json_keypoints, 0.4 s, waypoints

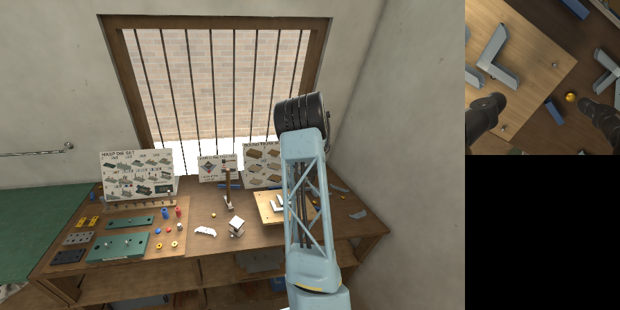R 658 -368 143, -1 0 -100, 49 -87 0, 89, tips 0 -58 176, 30 124 158, 0 55 178, -30 122 159. Base. Head -12 33. Camera 27 185 837, 82 -18 -55, -21 -98 0
{"arm": {"points": [659.5, -367.7, 263.0, 631.5, -320.3, 143.2, 685.2, -415.4, 142.9], "thumb": [0.0, -57.8, 175.9], "index": [30.3, 123.7, 158.0], "middle": [0.0, 54.7, 178.0], "ring": [-30.3, 122.4, 159.1]}, "base": [0.0, 0.0, 0.000], "head": [-0.211, 0.584]}

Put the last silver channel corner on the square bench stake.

{"arm": {"points": [676.6, -402.7, 262.8, 678.8, -348.4, 142.7, 671.9, -457.3, 142.9], "thumb": [0.0, -57.3, 175.9], "index": [30.3, 125.3, 157.0], "middle": [0.0, 55.8, 178.0], "ring": [-30.3, 125.6, 155.9]}, "base": [0.2, 0.0, 0.000]}
